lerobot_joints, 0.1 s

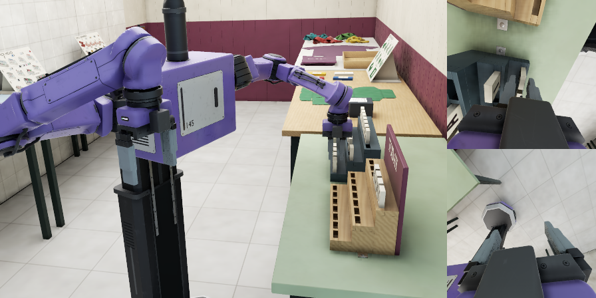R joints 78 99 131 124 -10 -149 91, 327 -407 330, 0 0 -100, 0 -100 0, 94. L joints 114 102 54 125 -71 -99 -11, 357 419 85, 0 0 -100, -92 -39 0, 26. Torso joints 741. Base. Camera 908 -958 648, -56 75 -34, 81 58 -4
{"right_j1.pos": 78.5, "right_j2.pos": 99.1, "right_j3.pos": 131.2, "right_j4.pos": 124.5, "right_j5.pos": -9.6, "right_j6.pos": -148.9, "right_j7.pos": 90.9, "right_grip.pos": 100, "left_j1.pos": 114.1, "left_j2.pos": 101.5, "left_j3.pos": 53.5, "left_j4.pos": 124.7, "left_j5.pos": -71.1, "left_j6.pos": -98.6, "left_j7.pos": -11.1, "left_grip.pos": 27, "t1.pos": 741.0, "forward.pos": 0.0, "left.pos": 0.0, "turn_left.pos": 0.0}

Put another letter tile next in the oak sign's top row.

{"right_j1.pos": 78.5, "right_j2.pos": 99.2, "right_j3.pos": 131.2, "right_j4.pos": 124.5, "right_j5.pos": -9.6, "right_j6.pos": -148.8, "right_j7.pos": 90.9, "right_grip.pos": 100, "left_j1.pos": 113.3, "left_j2.pos": 101.2, "left_j3.pos": 51.6, "left_j4.pos": 124.1, "left_j5.pos": -73.9, "left_j6.pos": -95.4, "left_j7.pos": -12.3, "left_grip.pos": 27, "t1.pos": 741.0, "forward.pos": 0.0, "left.pos": 0.0, "turn_left.pos": 0.0}
